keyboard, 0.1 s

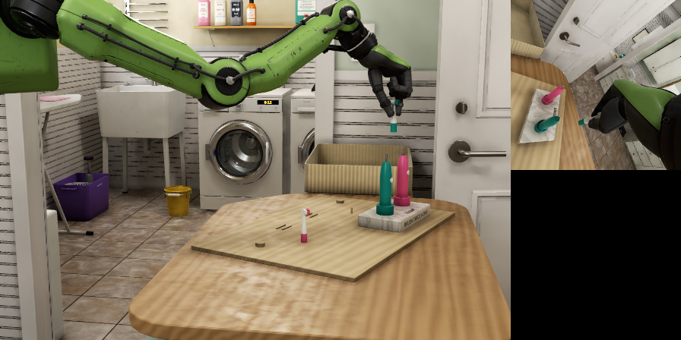R 288 166 1500, 17 96 -21, 89 -6 46, 0, tips 15 37 125, 16 56 126, 6 44 68, -10 41 60. Base. Camera 1292, 0 19 98, 100 1 0

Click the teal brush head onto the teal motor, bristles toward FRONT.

B 0 0 2.0
